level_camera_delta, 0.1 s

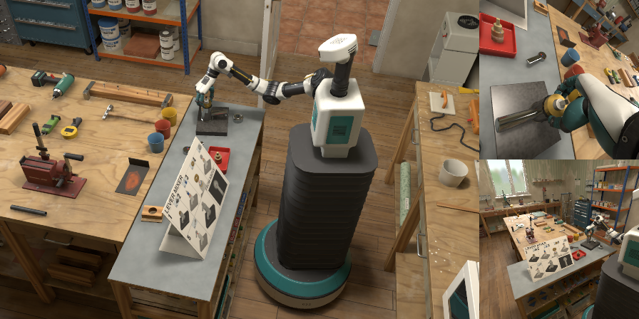R -131 1470 1827, 1 100 0, -70 1 -71, 42, tips 15 18 124, 24 75 125, 6 75 125, -9 40 59, -21 40 54. Base. Camera 1607, 2 72 70, 100 -2 0

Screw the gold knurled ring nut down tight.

R499500500500558501486t501508499i499495499m500497499r499501498l500501498 B500500500
